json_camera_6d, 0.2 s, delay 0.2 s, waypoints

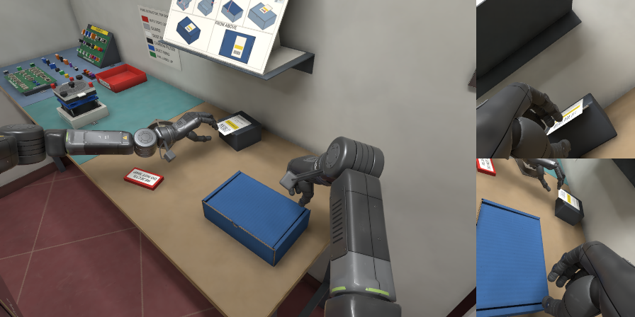R 137 85 671, 2 73 68, -33 -64 70, 20, tips 15 29 124, 21 65 125, 4 65 126, -12 65 122, -28 67 109. L -91 -89 989, 65 19 74, -50 84 22, 26, tips 15 -26 124, 21 -67 126, 4 -67 125, -12 -68 122, -27 -70 109. Base. Camera 643, -3 -77 -64
{"right": {"position": [0.137, 0.085, 0.671], "rotation": [-0.945, 0.233, -0.230, -0.327, -0.639, 0.696], "gripper": 0.020, "thumb": [0.015, 0.029, 0.124], "index": [0.021, 0.065, 0.125], "middle": [0.004, 0.065, 0.126], "ring": [-0.012, 0.065, 0.122], "little": [-0.028, 0.067, 0.109]}, "left": {"position": [-0.091, -0.089, 0.989], "rotation": [0.578, 0.508, -0.638, -0.499, 0.839, 0.217], "gripper": 0.026, "thumb": [0.015, -0.026, 0.124], "index": [0.021, -0.067, 0.126], "middle": [0.004, -0.067, 0.125], "ring": [-0.012, -0.068, 0.122], "little": [-0.027, -0.070, 0.109]}, "base": [0.000, 0.000, 0.000]}

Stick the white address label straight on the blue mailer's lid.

{"right": {"position": [0.137, 0.086, 0.671], "rotation": [-0.947, 0.230, -0.224, -0.320, -0.637, 0.701], "gripper": 0.019, "thumb": [0.015, 0.030, 0.125], "index": [0.021, 0.065, 0.125], "middle": [0.004, 0.064, 0.126], "ring": [-0.012, 0.065, 0.122], "little": [-0.028, 0.067, 0.109]}, "left": {"position": [-0.059, -0.100, 1.002], "rotation": [0.579, 0.510, -0.636, -0.493, 0.840, 0.225], "gripper": 0.026, "thumb": [0.015, -0.026, 0.124], "index": [0.021, -0.068, 0.125], "middle": [0.004, -0.067, 0.125], "ring": [-0.012, -0.068, 0.121], "little": [-0.027, -0.069, 0.109]}, "base": [0.000, 0.000, 0.000]}
